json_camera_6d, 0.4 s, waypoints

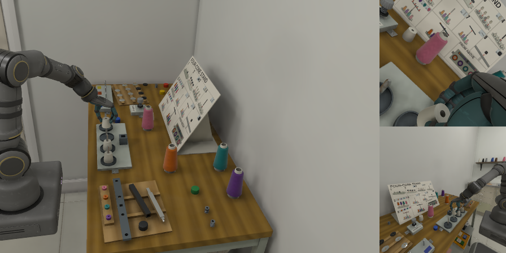R -327 -26 1326, -9 85 52, 98 -3 21, 22, tips 14 23 104, 18 57 105, 4 58 105. Base. Camera 780, 10 -86 -51
{"arm": {"position": [-0.327, -0.026, 1.326], "rotation": [-0.196, -0.530, 0.825, 0.977, -0.029, 0.213], "gripper": 0.022, "thumb": [0.014, 0.023, 0.104], "index": [0.018, 0.057, 0.105], "middle": [0.004, 0.058, 0.105]}, "base": [0.000, 0.000, 0.000]}

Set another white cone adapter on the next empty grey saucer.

{"arm": {"position": [-0.332, 0.013, 1.349], "rotation": [-0.197, -0.530, 0.825, 0.976, -0.030, 0.214], "gripper": 0.007, "thumb": [0.014, 0.039, 0.099], "index": [0.017, 0.046, 0.102], "middle": [0.003, 0.053, 0.103]}, "base": [0.000, 0.000, 0.000]}
